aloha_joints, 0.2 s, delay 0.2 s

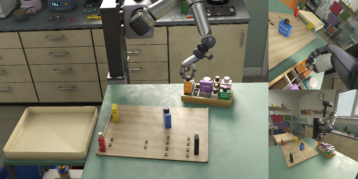R joints 126 -13 -46 109 11 -60 138, 312 -394 134, -1 -24 -97, -100 -8 3, 15, tips 13 24 105, 19 52 106, 6 52 105, -8 35 51. Torso joints 815. Base. Camera 268 -1876 1102, -13 81 -57, 99 10 -8
[2.194, -0.225, -0.798, 1.895, 0.198, -1.048, 2.409, 0.19, 0.013, 0.024, 0.105, 0.019, 0.052, 0.106, 0.006, 0.052, 0.105, -0.008, 0.035, 0.051, 0.815, 0.000, 0.000, 0.000]

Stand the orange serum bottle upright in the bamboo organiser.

[2.167, -0.215, -0.789, 1.883, 0.204, -1.038, 2.416, 0.00, 0.014, 0.028, 0.104, 0.019, 0.050, 0.105, 0.005, 0.049, 0.104, -0.008, 0.035, 0.051, 0.815, 0.000, 0.000, 0.000]
